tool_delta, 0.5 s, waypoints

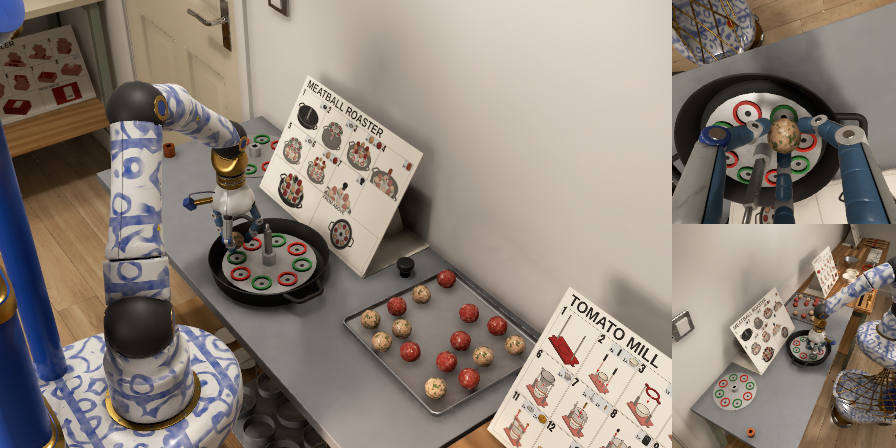R -213 1159 1455, -1 100 0, 17 1 98, 33, tips 0 -25 146, 22 12 146, -20 12 146. Base. Camera 1235, 0 61 79, 100 0 0

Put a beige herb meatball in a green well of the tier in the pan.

R499501531500500500502t500499500i501500500m498501500
